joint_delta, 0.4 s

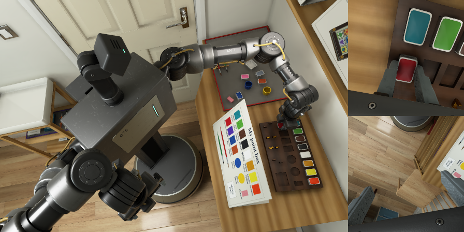R joints 143 26 -91 120 -84 53 -173, 353 -154 490, 0 0 -100, 0 100 0, 110. L joints 80 57 -101 80 -70 -2 -20, 505 498 39, -1 0 -100, 73 -69 -1, 27. Torso joints 787. Base. Camera 533 -77 1178, -39 21 -90, 73 67 -16

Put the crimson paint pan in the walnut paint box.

L504502501504495500502510 B500500500
